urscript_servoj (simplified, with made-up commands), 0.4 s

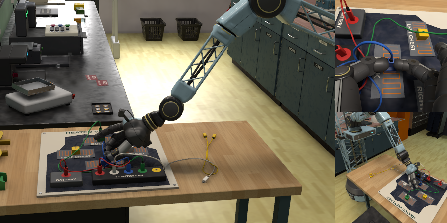R joints 8 62 7 85 14 -20 70, 1031 -60 909, 80 -8 -60, -7 -100 3, 6, tips 0 -16 156, 30 94 177, 0 13 159, -30 94 176. Torso joints 591. Base. Camera 1180 1562 1701, -20 -91 -36, -98 20 4
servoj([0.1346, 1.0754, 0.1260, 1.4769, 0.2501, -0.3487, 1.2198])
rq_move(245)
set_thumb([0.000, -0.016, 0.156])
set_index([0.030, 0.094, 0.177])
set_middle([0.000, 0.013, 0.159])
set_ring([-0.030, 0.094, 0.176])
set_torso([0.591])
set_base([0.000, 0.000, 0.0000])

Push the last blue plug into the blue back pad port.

servoj([0.1361, 1.0643, 0.1276, 1.4927, 0.2505, -0.3531, 1.2187])
rq_move(240)
set_thumb([0.000, -0.018, 0.157])
set_middle([0.000, 0.014, 0.159])
set_ring([-0.030, 0.094, 0.177])
set_base([0.000, 0.000, -0.0001])
